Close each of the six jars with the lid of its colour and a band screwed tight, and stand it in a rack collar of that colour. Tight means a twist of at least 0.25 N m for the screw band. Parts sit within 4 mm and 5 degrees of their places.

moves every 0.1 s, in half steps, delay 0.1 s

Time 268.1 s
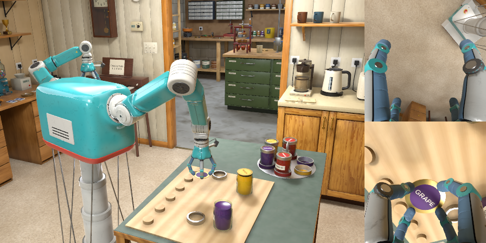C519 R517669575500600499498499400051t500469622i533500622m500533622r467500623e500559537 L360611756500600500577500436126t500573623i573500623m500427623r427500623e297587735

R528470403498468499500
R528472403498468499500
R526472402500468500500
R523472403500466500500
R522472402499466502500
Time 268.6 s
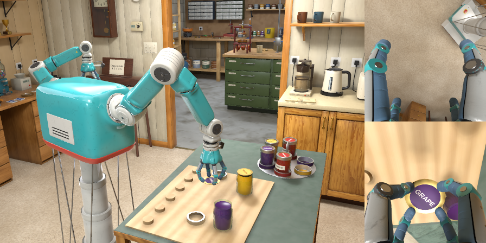C519 R525662549500600500527500404050t500469622i533500622m500533622r467500623e487549535 L360611756500600500577500436126t500573623i573500623m500427623r427500623e297587735

R523472403497468501500
R524472406498468499500
R521474411500468500500
R515478430500472500500
R511484453498478499500
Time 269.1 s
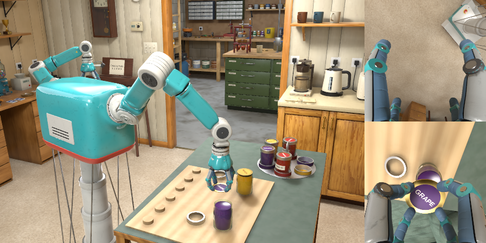C519 R531655523500600500555500417050t500469622i533500622m500533622r467500623e479551526 L360611756500600500577500436126t500573623i573500623m500427623r427500623e297587735

R506490478498488499500
hold
hold
hold
hold
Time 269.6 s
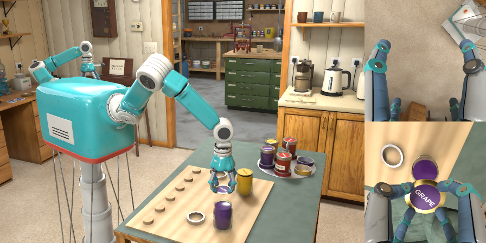C519 R532654520500600499559499420050t500469622i533500622m500533622r467500623e478552525 L360611756500600500577500436126t500573623i573500623m500427623r427500623e297587735

hold
hold
hold
R501514510502500501500
R503532518501500503500
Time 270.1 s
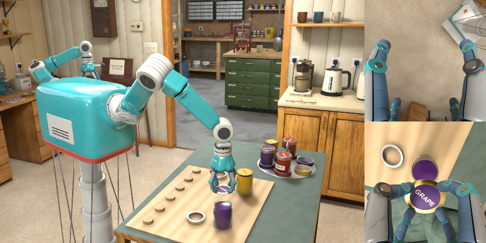C519 R532654520501600499559499420050t500469622i533500622m500533622r467500623e478552525 L360611756500600500577500436126t500573623i573500623m500427623r427500623e297587735

R504546521
R505554519
R501552510
R501544503
R500530500
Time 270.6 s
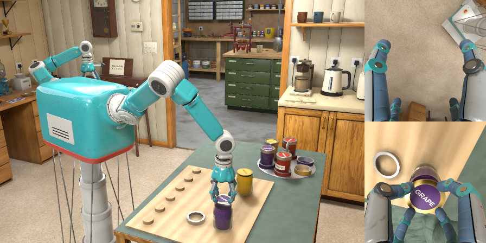C519 R533669524499600499559500420050t500469622i533500622m500533622r467500623e488559526 L360611756500600500577500436126t500573623i573500623m500427623r427500623e297587735

R500520500502500501500t500504499
Rt500501500i496500499m500496499r505500499
Rt500494501i503500500m500503500r497500500
Rt500490501i508500501m500508501r492500501
Rt500489501i510500501m500510501r491500501
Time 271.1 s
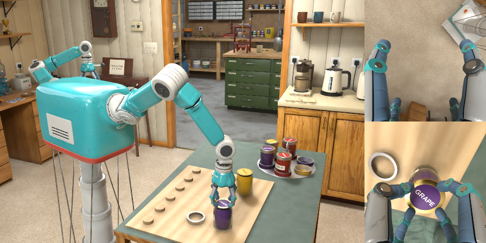C519 R533671524499600500559501420052t500467622i533500622m500533622r467500622e490560526 L360611756500600500577500436126t500573623i573500623m500427623r427500623e297587735

Rt500491501i510500501m500510501r489500501
Rt500497500i505500500m500505500r489500501
Ri501500500m500501500r490500501
R497492501t500501500r491500501
R495472501
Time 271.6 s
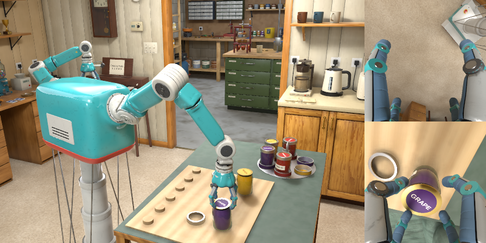C519 R533671525498600500559501420071t500458623i543500623m500542623r457500622e490560526 L360611756500600500577500436126t500573623i573500623m500427623r427500623e297587735

R485456505r499500501
R467448513498498499500r504500500
R449454524498496499500t500494500i506500500m500506500r499500500
R431472532500496500500e451460504
R422492536500496500500
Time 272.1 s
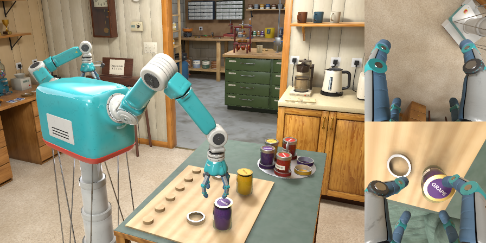C519 R524661529499600499561500421075t500456623i544500623m500544623r455500623e481552527 L360611756500600500577500436126t500573623i573500623m500427623r427500623e297587735

R422506536500494500500
R436516530t500499500
R461522519502496501500
R482520508
R495510501
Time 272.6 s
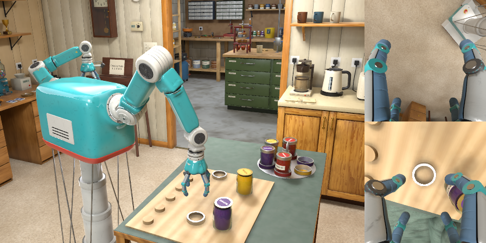C519 R508665536499600500564500423082t500452623i548500623m500548623r452500623e479546530 L360611756500600500577500436126t500573623i573500623m500427623r427500623e297587735

hold
hold
R500496500
R501506498
R500522496
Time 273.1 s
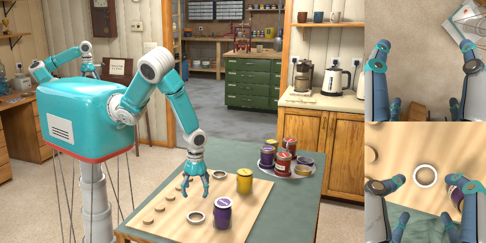C519 R508667536499600500564500423082t500452623i548500623m500548623r452500623e480547531 L360611756500600500577500436126t500573623i573500623m500427623r427500623e297587735

R500544496498500499500
R501566498
R500578500
R500574500
R497564501
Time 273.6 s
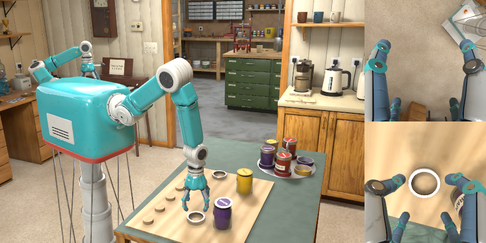C519 R508682536499600499564500423082t500452623i548500623m500548623r452500623e493556533 L360611756500600500577500436126t500573623i573500623m500427623r427500623e297587735

R498552499
R503538499t500505500i495500500m500495500r505500500
R502526501
R500514500t500505500m500495500
R500504500t500505500i495500500m500495500r505500500
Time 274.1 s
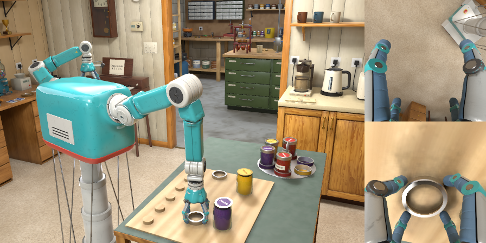C519 R508695536499600499564500423074t500457623i544500623m500544623r456500623e501569531 L360611756500600500577500436126t500573623i573500623m500427623r427500623e297587735

Rt500505500i495500500m500495500r505500500
Rt500505500i495500500m500495500r505500500
Rt500500499i495500500m500499500r505500500
Rt500505499i493500499m500493499r507500499
Rt500517496i477500494m500476494r523500494
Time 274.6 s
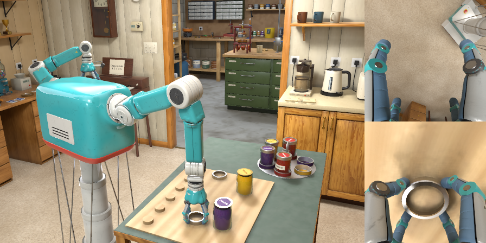C519 R508695536499600499564500423069t500459623i540500624m500541623r459500623e501569531 L360611756500600500577500436126t500573623i573500623m500427623r427500623e297587735

R499496497t500527491i463500485m500462485r537500485
R498496496t500530488i459500481m500459481r541500481
Rt500529489
Rm500460482r540500482
hold
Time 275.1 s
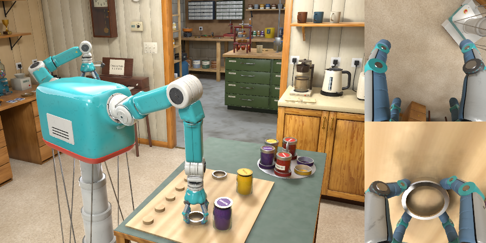C519 R508695536499600499564500423064t500462623i538500623m500539623r461500623e501569531 L360611756500600500577500436126t500573623i573500623m500427623r427500623e297587735

R500496500
R500478500
R498458499
R498444499502500501500
R501440498
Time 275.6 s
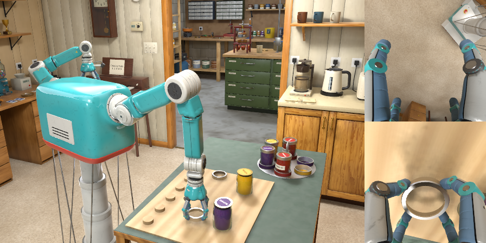C519 R508689535499600499564500423064t500462623i538500623m500539623r461500623e500565532 L360611756500600500577500436126t500573623i573500623m500427623r427500623e297587735

R501438498
R501426498
R501408498
R507412495500496500500
R519430490500490500500
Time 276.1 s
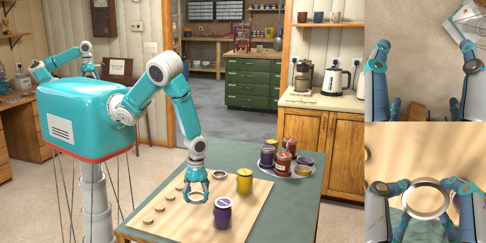C519 R509669535499600500564500423064t500462623i538500623m500539623r461500623e486550532 L360611756500600500577500436126t500573623i573500623m500427623r427500623e297587735

R538458482502484501500
R559486474502478501500
R572504467500474500500
R581512463500474500500
R572510467500478500500
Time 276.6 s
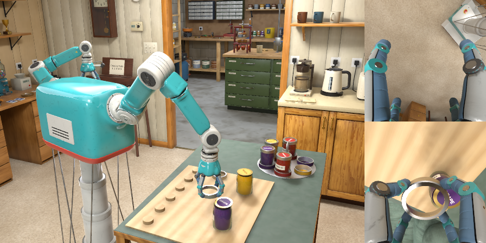C519 R523663529499600500577501437064t500462623i538500623m500539623r461500623e479551527 L360611756500600500577500436126t500573623i573500623m500427623r427500623e297587735

R553506475498482499500
R529502486499488497500
R510498494
R503496499
hold
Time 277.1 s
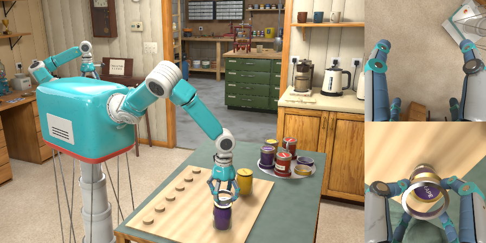C519 R533665524499600500584501446064t500462623i538500623m500539623r461500623e485558525 L360611756500600500577500436126t500573623i573500623m500427623r427500623e297587735

hold
R498492508
R497484521
R493482544499500502500
R491488568
R488498585
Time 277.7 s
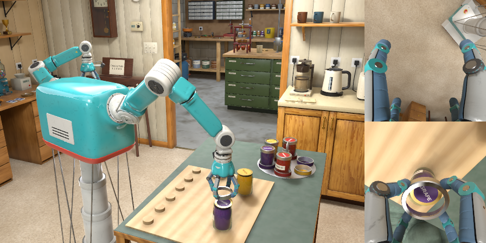C519 R532663532499600500584501446064t500462623i538500623m500539623r461500623e485555526 L360611756500600500577500436126t500573623i573500623m500427623r427500623e297587735

R489506591
R489516588
R490530582
R492546567
R494556547
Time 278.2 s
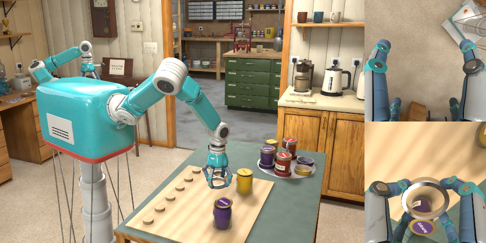C519 R529667553499600499584501446064t500462623i538500623m500539623r461500623e491557530 L360611756500600500577500436126t500573623i573500623m500427623r427500623e297587735

R496552528
R498542512
R499542502
R498554499
R500558500
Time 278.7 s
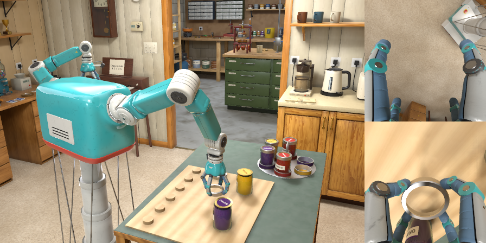C519 R529681560499600499584501446064t500462623i538500623m500539623r461500623e501567532 L360611756500600500577500436126t500573623i573500623m500427623r427500623e297587735

R500548500
R500534500
R499522497
R499514497
R500508500t500527490i462501483m499461483r538501483
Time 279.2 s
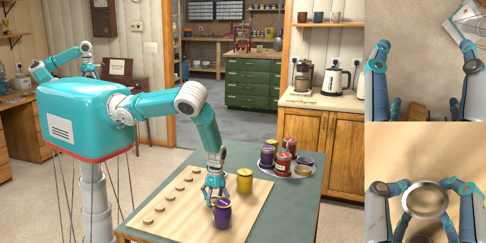C519 R529693560499600499584501446064t500462623i538500623m500539623r461500623e507577533 L360611756500600500577500436126t500573623i573500623m500427623r427500623e297587735

Rt500514497i480500495m500480495r520500495
Rt500499500i500500501m500500501r500500501
Rt500498500i501500500m500501500r499500500
Rt500497500i502500500m500502500r498500500
Rt500497500i503500500m500503500r497500500
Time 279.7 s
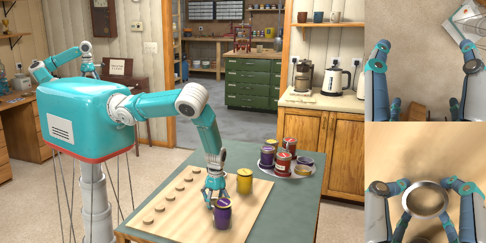C519 R529695560499600500584501446069t500459623i541500623m500541623r459500623e507578533 L360611756500600500577500436126t500573623i573500623m500427623r427500623e297587735

Rt500492500i508500500m500507500r493500500
Rt500493500m500507500r493500500
Rt500495500m500505500r495500500
Rm500502500
Ri501500500
